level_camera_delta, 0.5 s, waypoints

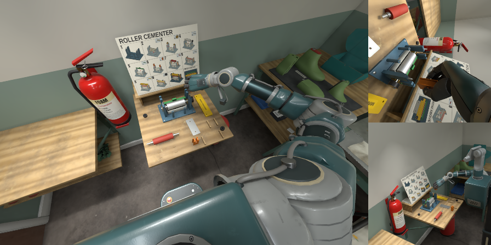R 44 484 514, -19 70 69, -97 0 -26, 17, tips 15 30 124, 21 62 126, 4 63 125, -12 61 122, -28 59 109. Base. Head -19 59. Camera 690, 0 86 51, 100 0 0

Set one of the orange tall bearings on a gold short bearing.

R480544531500489500485t500508498i500496499m500499500r500498499l500501500 B500500500
